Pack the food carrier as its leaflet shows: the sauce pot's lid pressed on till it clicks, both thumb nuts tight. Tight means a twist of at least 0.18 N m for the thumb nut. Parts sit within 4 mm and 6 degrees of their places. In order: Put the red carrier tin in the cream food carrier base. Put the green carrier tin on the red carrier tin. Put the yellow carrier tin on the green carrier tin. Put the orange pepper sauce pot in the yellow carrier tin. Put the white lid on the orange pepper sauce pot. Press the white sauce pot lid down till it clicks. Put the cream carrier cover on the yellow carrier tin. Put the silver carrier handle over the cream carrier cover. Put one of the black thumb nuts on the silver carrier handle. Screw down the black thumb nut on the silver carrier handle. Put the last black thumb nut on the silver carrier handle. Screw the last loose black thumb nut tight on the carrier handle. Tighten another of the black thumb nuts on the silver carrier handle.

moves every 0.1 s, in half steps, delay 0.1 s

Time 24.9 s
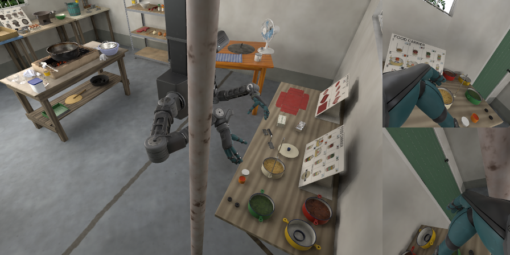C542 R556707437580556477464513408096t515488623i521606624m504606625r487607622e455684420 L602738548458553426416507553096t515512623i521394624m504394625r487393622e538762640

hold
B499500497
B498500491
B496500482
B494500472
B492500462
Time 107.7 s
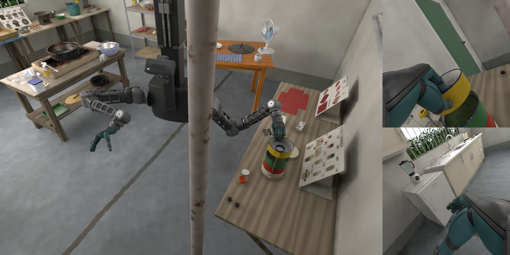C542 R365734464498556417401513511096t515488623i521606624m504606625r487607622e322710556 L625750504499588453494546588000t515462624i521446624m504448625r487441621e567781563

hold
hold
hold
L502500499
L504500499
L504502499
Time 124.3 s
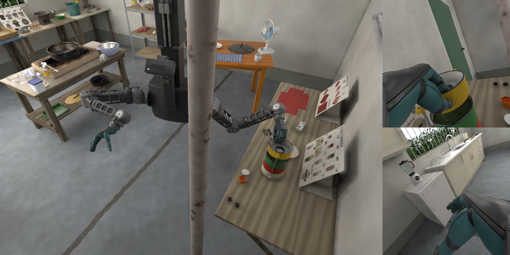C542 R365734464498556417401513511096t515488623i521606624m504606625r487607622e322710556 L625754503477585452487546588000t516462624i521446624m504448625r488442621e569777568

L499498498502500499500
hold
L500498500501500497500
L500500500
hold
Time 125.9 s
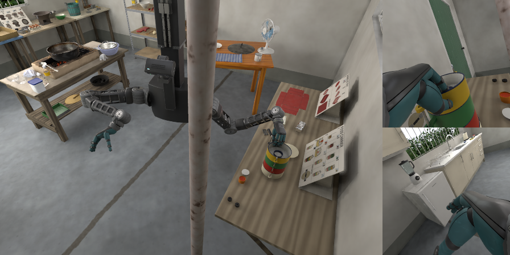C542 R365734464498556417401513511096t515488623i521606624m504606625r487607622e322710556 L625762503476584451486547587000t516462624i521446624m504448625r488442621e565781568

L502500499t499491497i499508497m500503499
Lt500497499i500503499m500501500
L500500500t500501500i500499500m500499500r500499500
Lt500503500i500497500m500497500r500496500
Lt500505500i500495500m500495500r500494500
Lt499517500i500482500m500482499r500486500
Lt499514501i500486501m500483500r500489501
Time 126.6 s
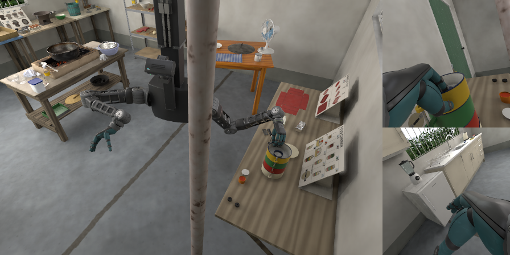C542 R365734464498556417401513511096t515488623i521606624m504606625r487607622e322710556 L625762503476583450487548587025t515474624i521433625m504435625r488431621e565781568

Lt499509500
hold
Li500499500
hold
Lr499499500
L500496500
L501474502
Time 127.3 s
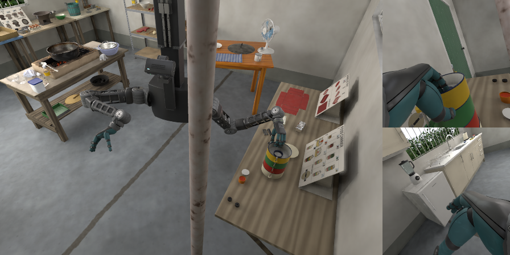C542 R365734464498556417401513511096t515488623i521606624m504606625r487607622e322710556 L625762503476583450486548587036t515479624i521428625m504428625r487427622e565781568

L502450508
L515434527
L524434549e539458529
L527446556e532452546
L523464549e523462537
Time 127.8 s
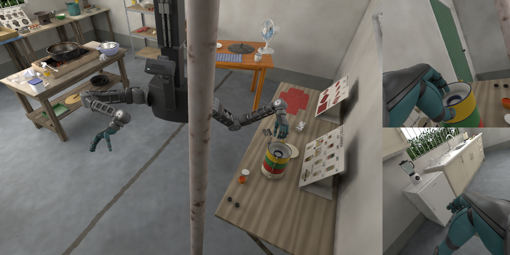C542 R365734464498556417401513511096t515488623i521606624m504606625r487607622e322710556 L630746513476584451486547587036t515479624i521428625m504428625r487427622e573772573

L513482527
L504494507
L500500500
hold
hold
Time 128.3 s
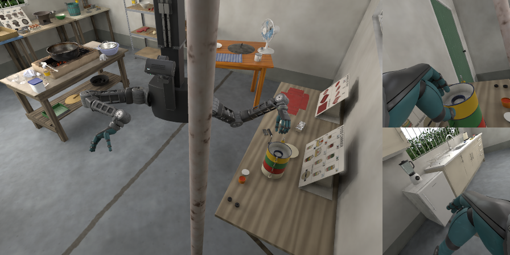C542 R365734464498556417401513511096t515488623i521606624m504606625r487607622e322710556 L631744516476584450486548587036t515479624i521428625m504428625r487427622e574770575

B499494500
B496483500
B492470500
B489459499
B487450499
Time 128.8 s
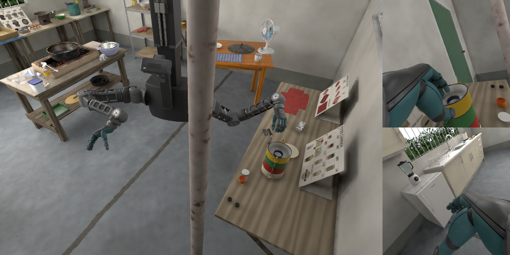C542 R355734469498556417401513511096t515488623i521606624m504606625r487607622e312710562 L621744521476584451486548587036t515479624i521428625m504428625r487427622e564770581

B485443500
B484438500
B484436499
B484437499
B484441500
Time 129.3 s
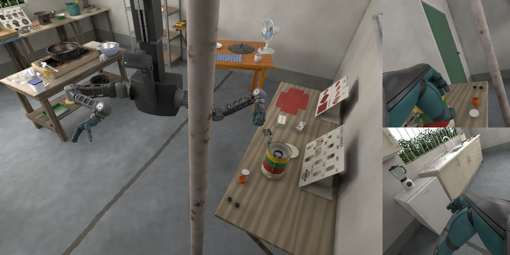C542 R325734486498556417401513511096t515488623i521606624m504606625r487607622e282710578 L591744536476584451487547587036t515479624i521428625m504428625r487427622e534770596

B486447500
B488455500
B491465500
B494476500
B497489499
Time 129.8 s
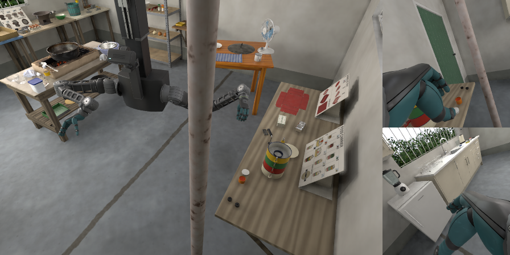C542 R304733497498556417401513511096t515488623i521606624m504606625r487607622e262710589 L570745548476584451486548587036t515479624i521428625m504428625r487427622e514770607

hold
hold
hold
hold
hold
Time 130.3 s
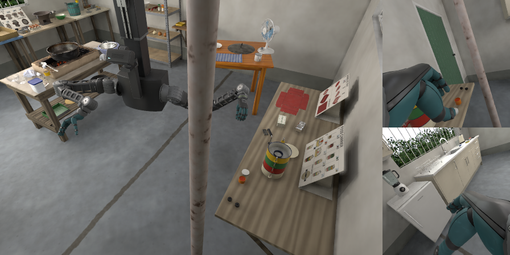C542 R305734497498556417401513511096t515488623i521606624m504606625r487607622e262710590 L571744547476584451487548587036t515479624i521428625m504428625r487427622e514770607

hold
hold
hold
Lt500505501i499493501m500506497r500503499
Lt500516502i497482502m501521483r501517491
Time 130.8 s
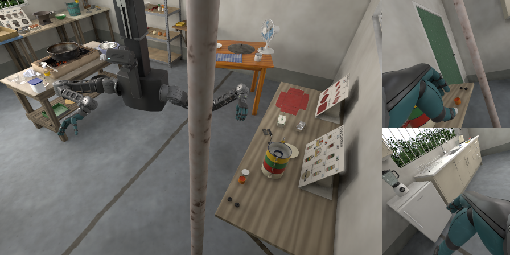C542 R304734497498556417401513511096t515488623i521606624m504606625r487607622e262710590 L570744548476584451487548587039t515482625i521423626m504433623r487429621e514770608

Lt500526500i495473499m502525467r502530473
Lt500527498i495476497m502519460r502527455
Lm501508472r501512460
Lm500501486r501503478
Lm500500493r501500491
